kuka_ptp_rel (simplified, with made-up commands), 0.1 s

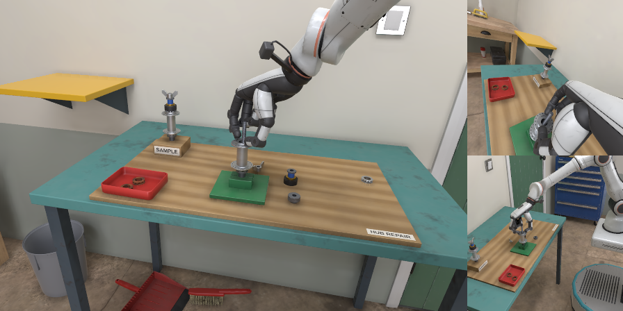R joints -27 22 101 36 34 -52, 582 398 136, -16 20 -97, 76 65 1, 17, tips 24 39 155, 24 90 157, 9 64 89, -14 60 80, -31 60 73. Torso joints 445. Base. Camera -74 291 401, 90 17 -41, 20 -98 4

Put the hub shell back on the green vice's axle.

GRIP(1.6)
SET_thumb({thumb_x -0.1, thumb_y -3.0, thumb_z 1.9})
SET_index({index_x -0.3, index_y 3.0, index_z 1.9})
